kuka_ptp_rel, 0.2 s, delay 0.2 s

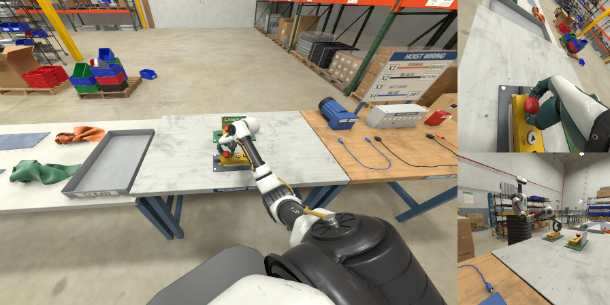R joints 28 22 89 39 -85 -28, 554 -314 74, -1 0 -100, 86 51 -1, 34, tips 14 21 124, 24 70 125, 6 70 125, -10 42 57, -22 41 51. Torso joints 423. Base. Head -30 45. Camera 64 -46 648, 61 -35 -71, -50 -87 0

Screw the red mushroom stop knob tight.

PTP_REL {A1 0.23, A2 -6.77, A3 -1.66, A4 -19.99, A5 -0.56, A6 19.56}
GRIP(19.0)
